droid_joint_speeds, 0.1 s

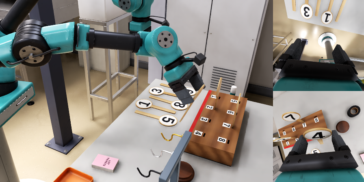R joints -19 69 38 -48 52 61, 934 -56 219, 60 -15 -79, -38 -92 -11, 74. L joints -11 38 77 -21 70 7, 703 227 252, 0 0 -100, -22 -97 0, 94. Camera 923 -794 648, -19 84 -51, 97 23 0

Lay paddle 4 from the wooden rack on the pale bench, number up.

[0.02, -0.10, -0.03, 0.66, 0.46, -0.15, 0.27, 0.00, 0.00, 0.00, 0.00, 0.00, 0.00, 0.00]
